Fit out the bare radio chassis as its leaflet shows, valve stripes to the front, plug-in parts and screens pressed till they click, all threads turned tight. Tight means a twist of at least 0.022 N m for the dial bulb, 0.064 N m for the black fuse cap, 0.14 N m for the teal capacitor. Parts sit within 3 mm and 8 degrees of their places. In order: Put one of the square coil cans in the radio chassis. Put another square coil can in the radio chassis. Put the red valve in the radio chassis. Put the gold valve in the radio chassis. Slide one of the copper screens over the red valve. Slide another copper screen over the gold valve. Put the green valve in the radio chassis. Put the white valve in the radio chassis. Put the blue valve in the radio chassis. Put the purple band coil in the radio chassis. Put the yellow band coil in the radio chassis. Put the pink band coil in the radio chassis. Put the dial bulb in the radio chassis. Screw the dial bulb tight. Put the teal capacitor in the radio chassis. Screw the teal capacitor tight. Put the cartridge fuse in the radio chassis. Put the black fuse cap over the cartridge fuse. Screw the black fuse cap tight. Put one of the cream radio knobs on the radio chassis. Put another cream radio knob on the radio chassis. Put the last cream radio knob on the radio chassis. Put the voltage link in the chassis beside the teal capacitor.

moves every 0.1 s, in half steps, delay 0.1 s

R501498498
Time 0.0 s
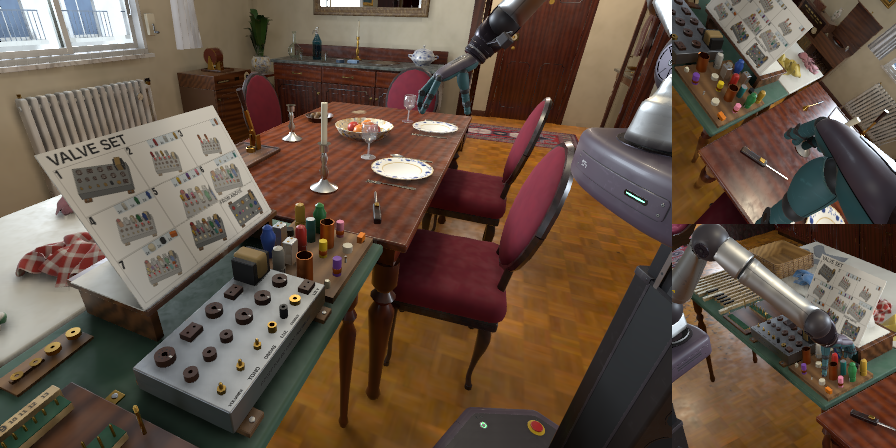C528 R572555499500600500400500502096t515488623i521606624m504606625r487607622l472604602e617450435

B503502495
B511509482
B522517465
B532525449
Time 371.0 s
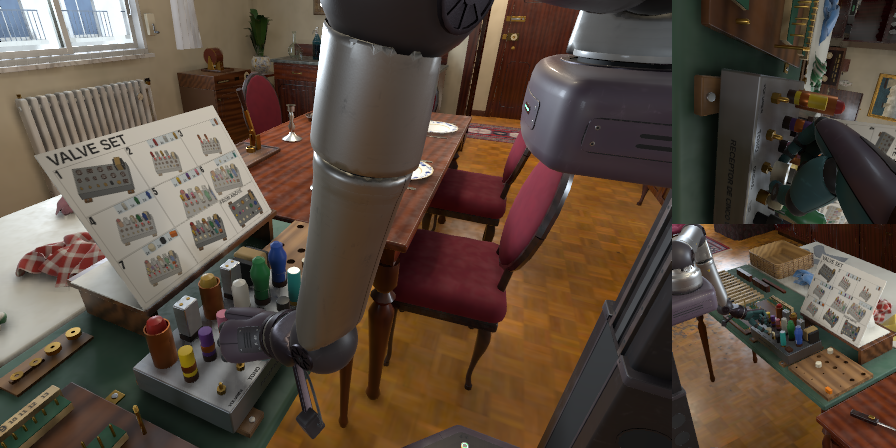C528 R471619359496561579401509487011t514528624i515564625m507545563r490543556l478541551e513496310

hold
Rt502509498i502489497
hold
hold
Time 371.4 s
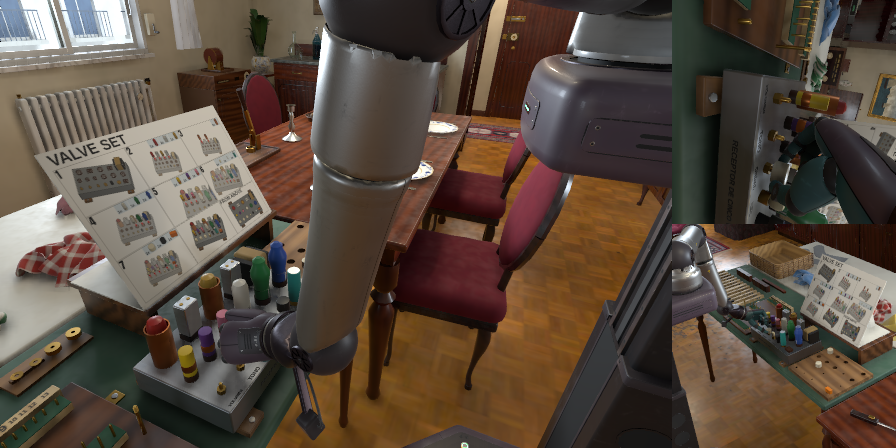C528 R471620359496561579401509487011t515528624i515564625m507545563r490543556l478541551e513497310

Rt500505499i500495499
Rt499500500i499500500
Rt499498500i500502500
Rt499496500i500503500
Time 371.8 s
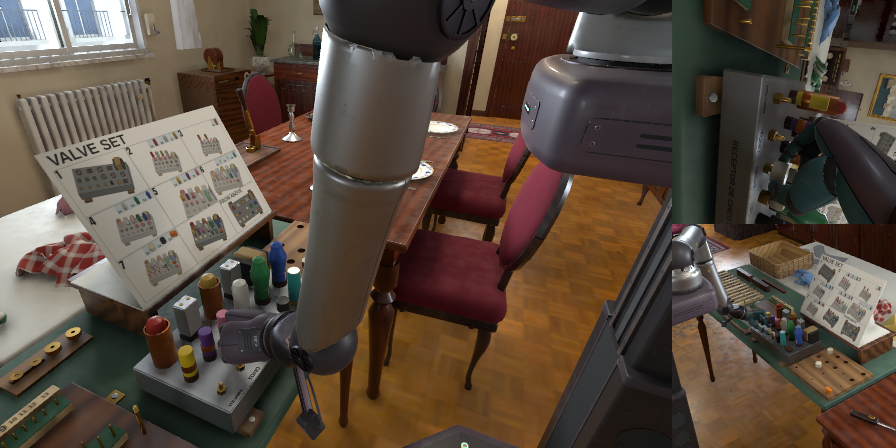C528 R471620359496561579401509487012t515528624i515564625m507545563r490543556l478541551e513497310

Rt500497500
Ri500502500m500500501
Ri500502500m500499505r500498504l500499504
Rt500499500i500502500m500498507r500499504l500499503
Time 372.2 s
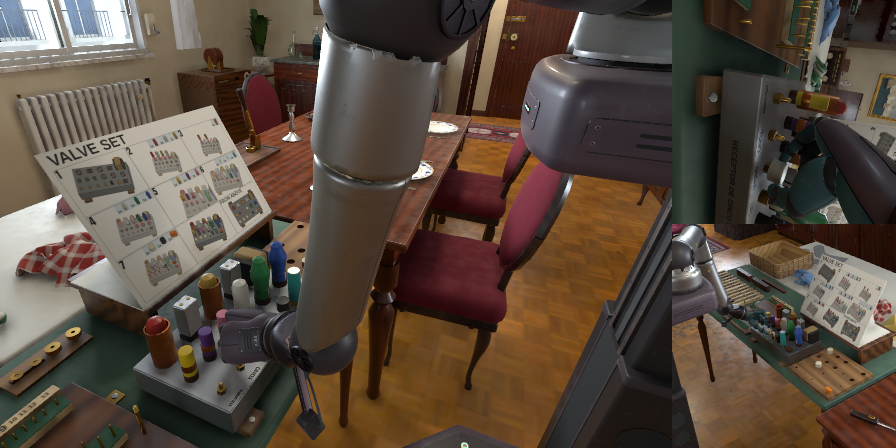C528 R471620359496561579401509487017t515524624i515567625m507545563r490543556l478541551e513497310

R502498501493500500500i500502500m500499507r500498507l501498505
R501496503481500499500m500500505l501500503
R500492507461502500500m500499503r500499505l500500503
R502490511442502500500m500500502r500500502l500500502
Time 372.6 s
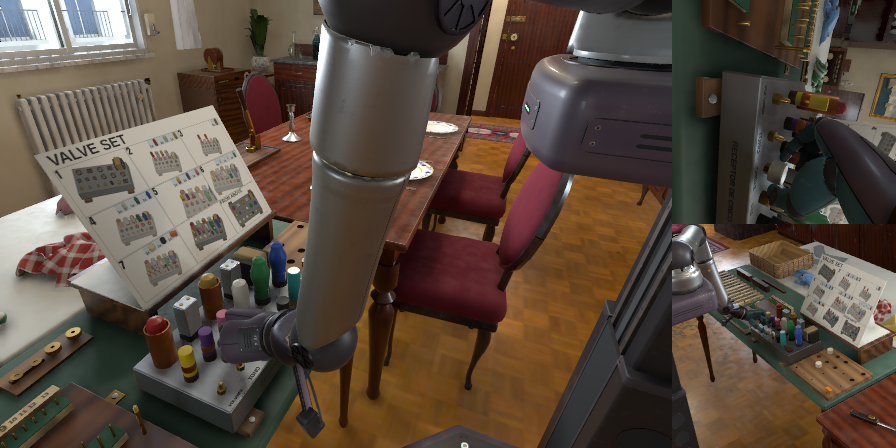C528 R471620359496564577401509487018t515523624i515570625m507543571r490540563l478540556e513496310

R504488515427504497500m499500502r500500502
R508490517418504496500l501500501
R506490516416504496500l501500501
R505492513417504497500
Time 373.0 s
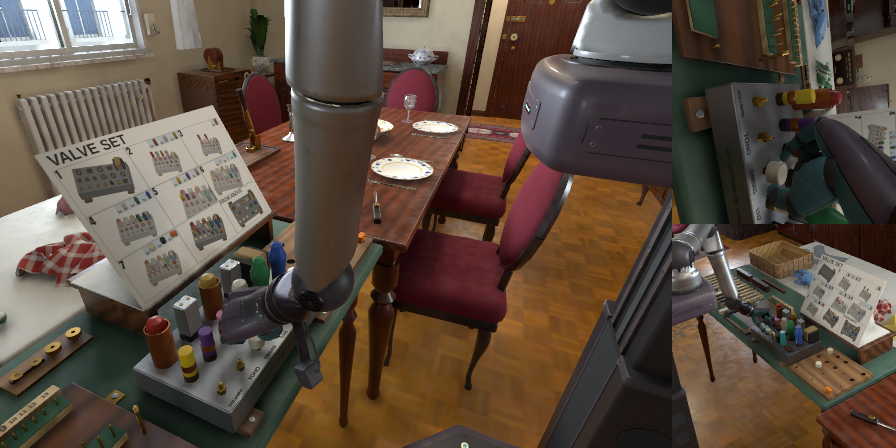C528 R471619359497584555401506486018t515523624i515570625m506543573r490540566l478540558e504485325

R502490511426504498500l500499501
R502492508440504500500
R501492506458502501500
hold
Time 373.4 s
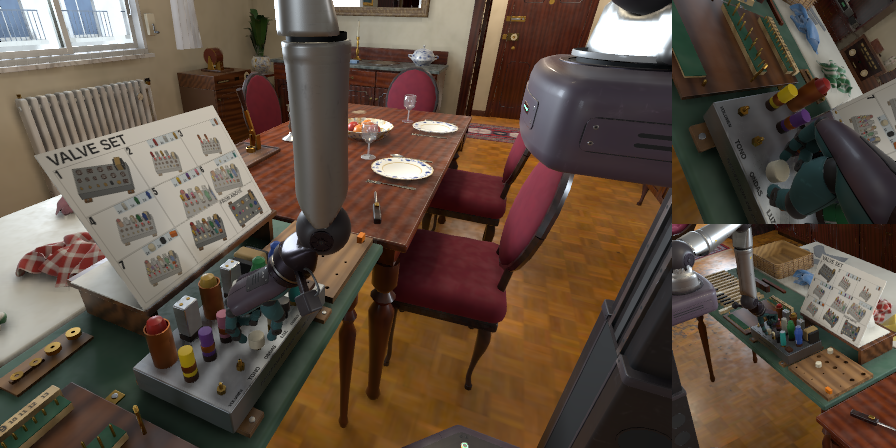C528 R471619360500599510401502487018t515523624i515570625m506543574r490540566l479539559e497479363

hold
hold
R502500501497500501500
hold
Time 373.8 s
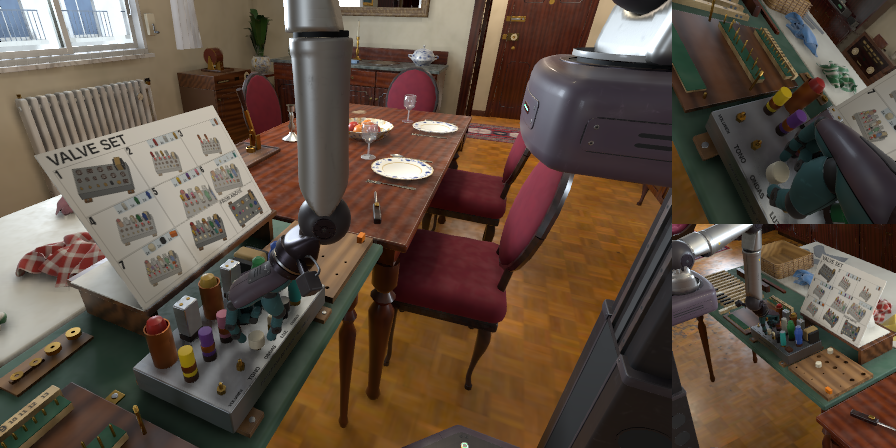C528 R471618360500600501401500487018t515523624i515570625m506543574r490540566l478539559e498479372

hold
hold
R502500501t501504500i500496500
R502502501
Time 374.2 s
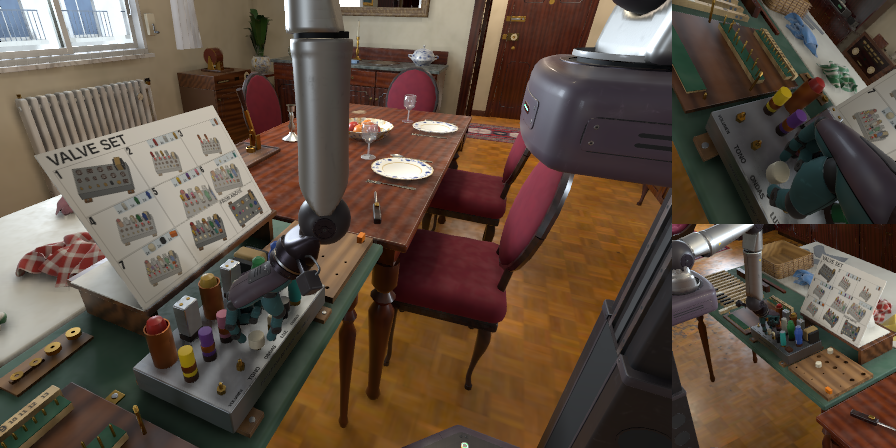C528 R471619360500600500401500487018t515523624i515570625m506543574r490540566l478539559e498479373

Rt500504500
Rt500501500
Rt501508498i501491498m500501499r500500498l500501499
Rt501516495i502484495m501500497r500500497l501500497
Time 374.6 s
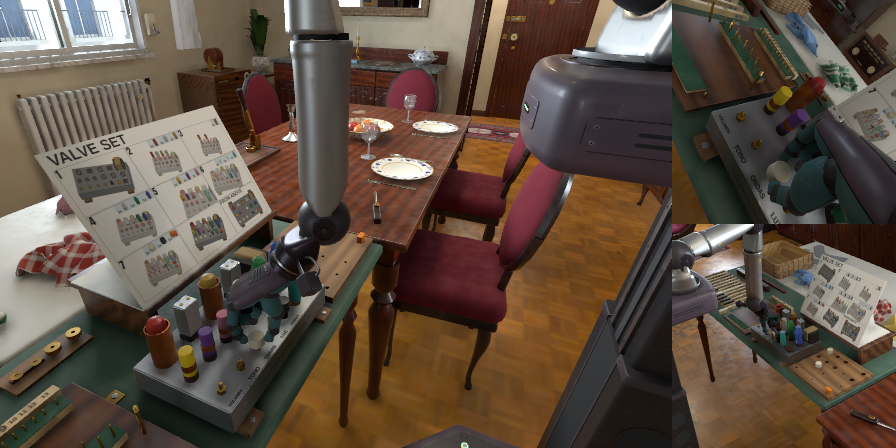C528 R471619360500600500401500487013t515527624i516567625m506543574r490540566l478539559e498480373

Rt502519494i503481494r500500497l501501497
Rm500500497r500500497
Rt503527490i504473489m500500497r500500497l501500498
R503500499503500499500t503532487i504470486m500500497r500500497l500500498
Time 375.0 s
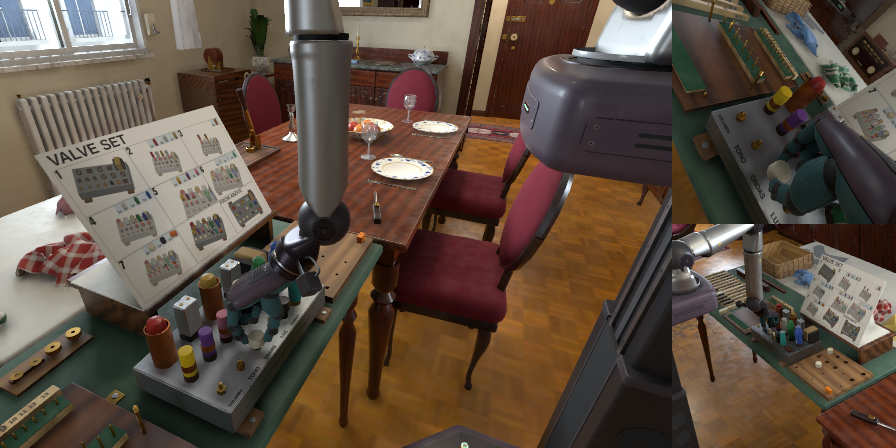C528 R471619360500600500401500487009t515530623i517564625m506543570r490540562l479540556e498480373

R503504499t504533486i505469485m500500497r500500497l500500498
R504506501m500500497r500501497l500500498
R504510501m500500497r500501497l500501498
R504510501m500500497l500501498
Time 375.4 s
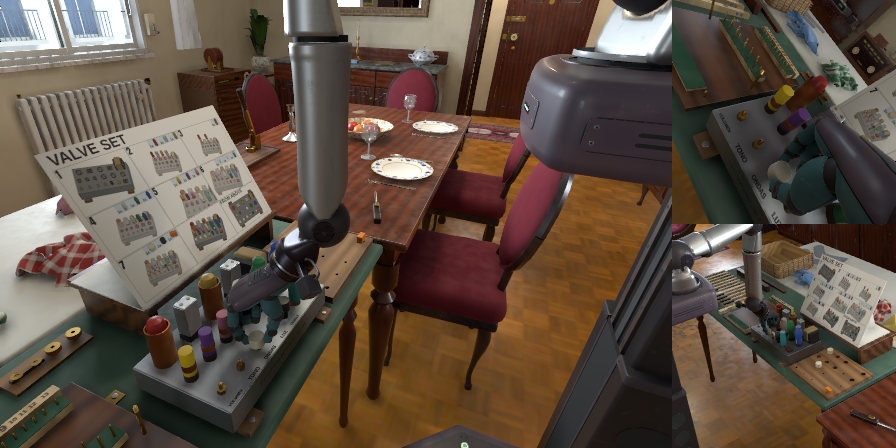C528 R471620360500600501401500487008t515530623i515564624m507543566r490540559l479540553e498480372

R504514501
R504516501i506469486m500501498r500501499l500501499
R504518501
hold
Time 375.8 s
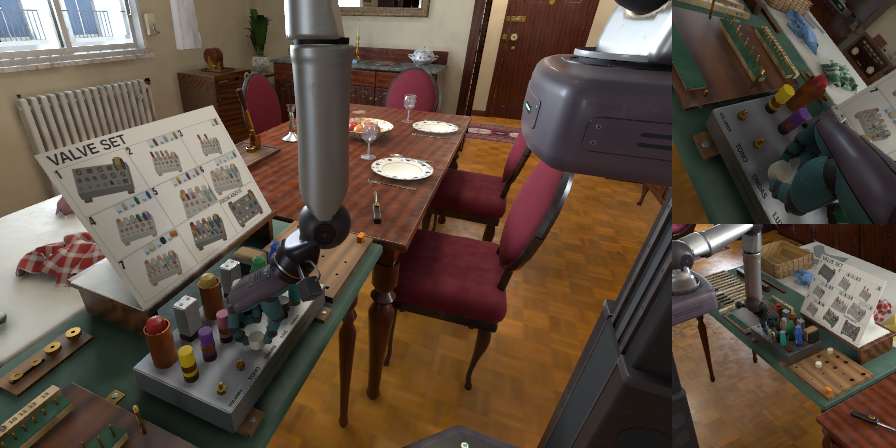C528 R471620360500600501401500487008t515530623i515563624m507544563r490541557l478541551e498481372

R504510501m500501500r499501499
R504502501
R503496502
R503492502
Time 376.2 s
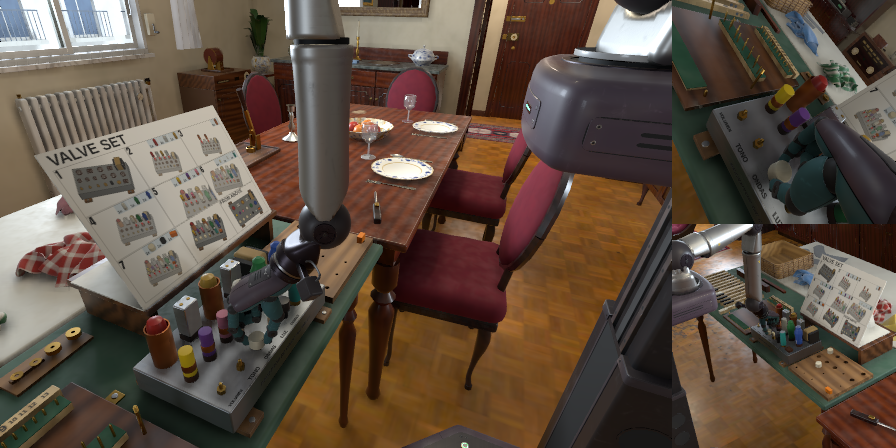C528 R471620360500600501401500487009t515530623i515563624m507545563r490542556l478542551e498481372

R502492501
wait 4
R503490499
hold
R503488499
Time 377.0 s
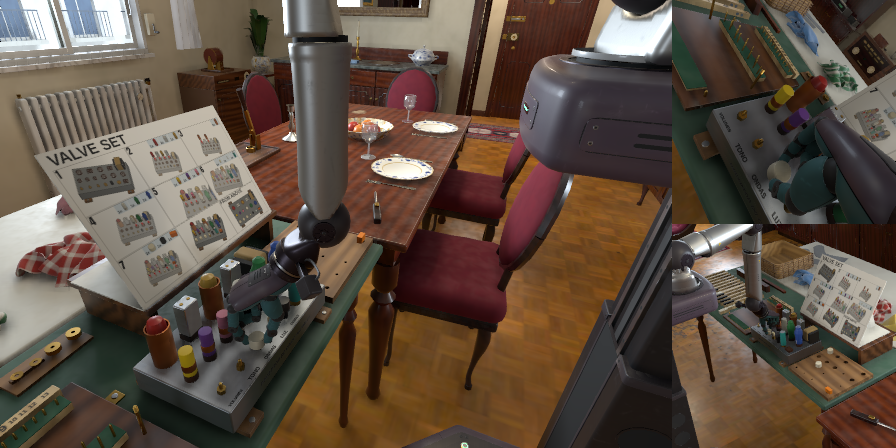C528 R471620360500600501401500487009t515530624i515564625m507545563r489542556l478542551e498480372

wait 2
R502490501t503527490i505473489r500501500
Rt501511497i502489497
Rt500499500i500501500r500499500
Rt500497500i500503500r500499500
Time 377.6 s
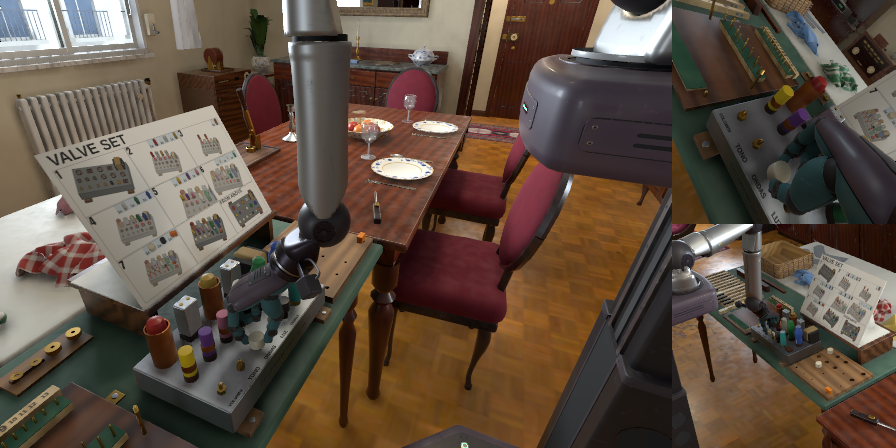C528 R471619360500600501401500487011t515529624i515565625m507545563r490543556l478542551e498480372

Rt500496500i500504500
Rt500494500i500506500m500499505r500499502l500500502
Ri500504500m500498507r500499506l500499503
Rt500497500m500498508
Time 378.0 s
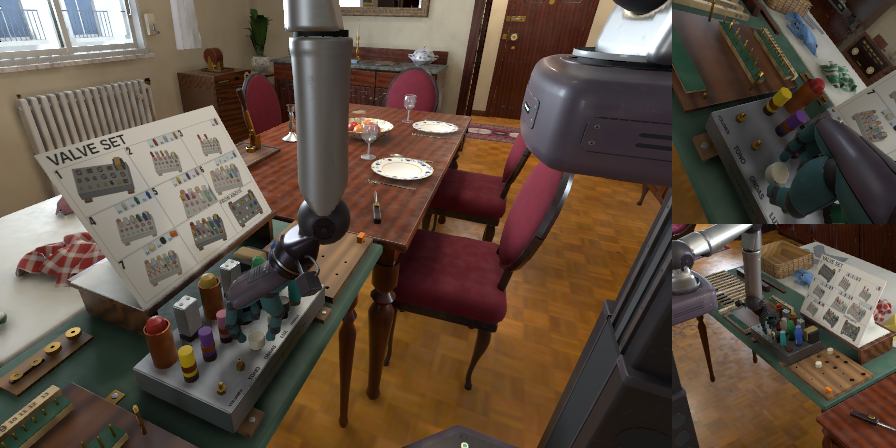C528 R471618360500600501401500487019t515523624i515571625m507544566r490541558l478541552e498479372

R504496501m500500506l501498505
R504478501t500501500r500500502
R503452502r500500502l500500503
R503418509m499500501r500500502l500500502
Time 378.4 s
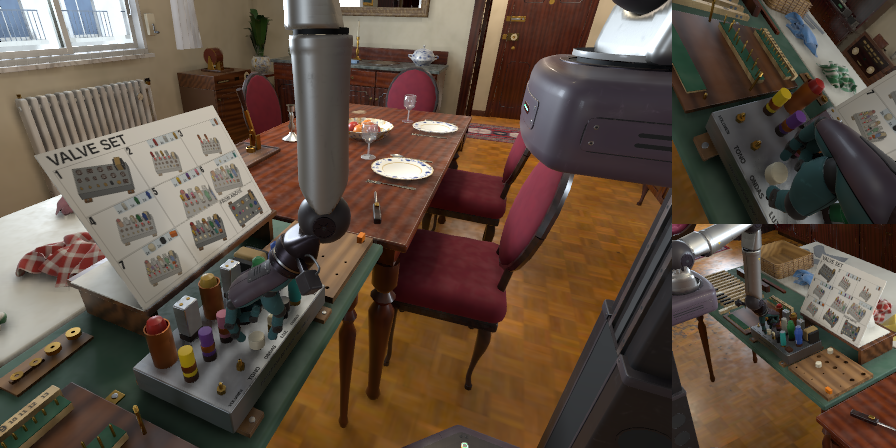C528 R471617360500600501401500487021t515522624i515572625m507544573r490541563l478539558e498478372

R505392521r500500502
R512388549500502500500m500500501r500500502
R518400580500504500500
R526430612500508500500
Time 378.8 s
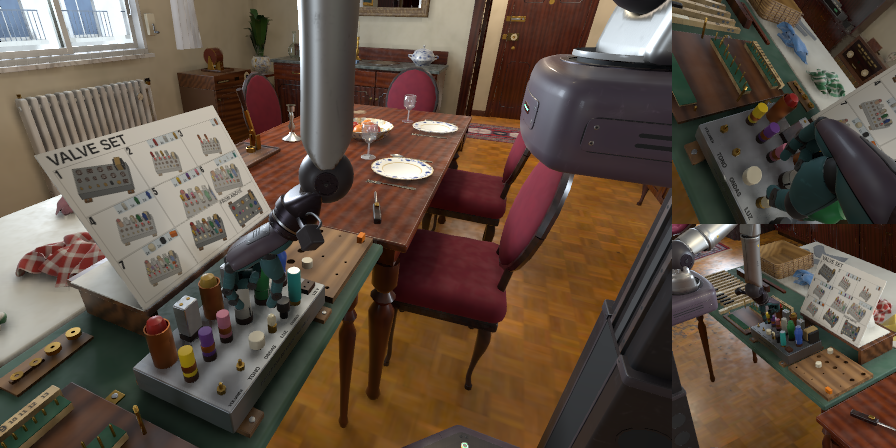C528 R472601364500600501401500487020t515522624i515572625m506543574r490541566l478539559e501463374

R530456631498510499500
R531480639498510499500
R531492644497510501500
R531498644499510502500
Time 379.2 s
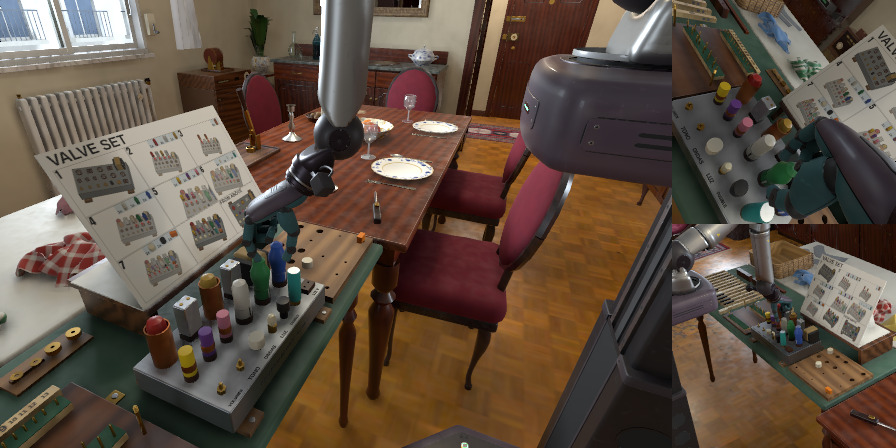C528 R476593385500600501400500493020t515522624i515572625m506543574r490541566l478539559e508454390

R532498645499510502500
R533500643500510500500
R532504642500510500500
R531518639500510500500
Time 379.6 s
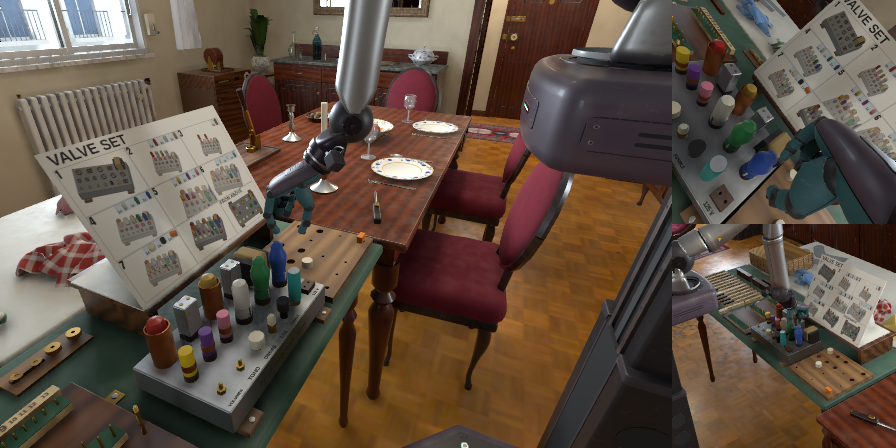C528 R481593409500600500400500498020t515522624i515572625m506543574r490541566l478539559e519455409

R530536634500510500500
R525566613500508500500
R520594588500506500500
R513618552
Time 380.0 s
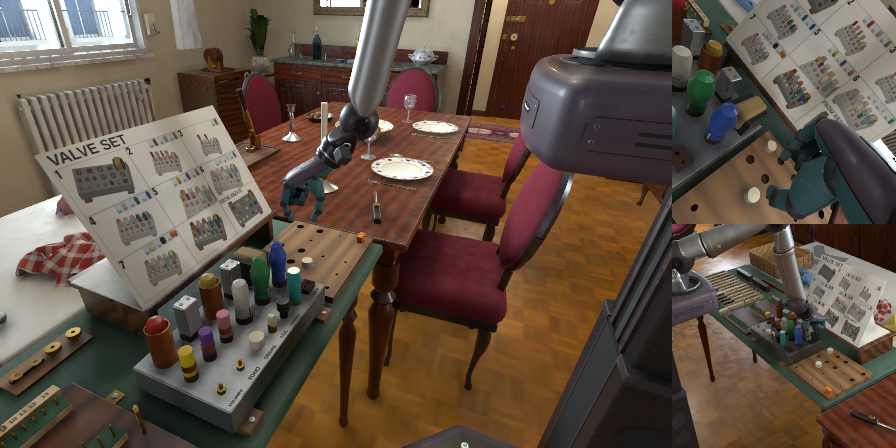C528 R485601430500600500400500503020t515522624i515572625m506543574r490541566l478539559e530461424

R508628524
R504616508
R503594499
R501560498
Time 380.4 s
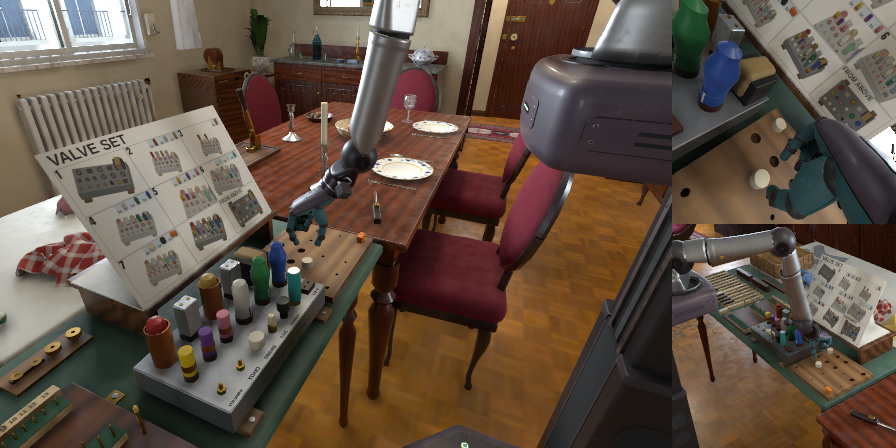C528 R486621435500600500400500504020t515522624i515572625m506543574r490541566l478539559e531481430

hold
hold
hold
hold
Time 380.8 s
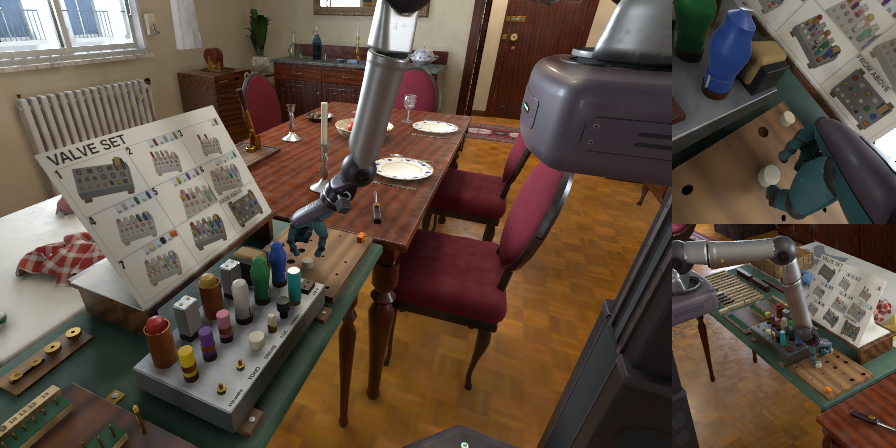C528 R486626435500600500400500504020t515522624i515572625m506543574r490541566l478539559e531489429

hold
hold
R501502498
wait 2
R501500498
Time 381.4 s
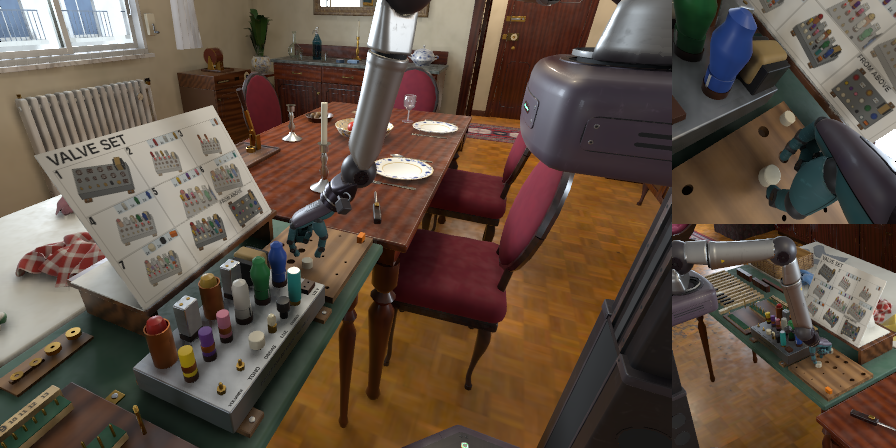C528 R486627435500600500400500504020t515522624i515572625m506543574r490541566l478539559e531489429

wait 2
R501510498
R501522498
R501532498
R501530498
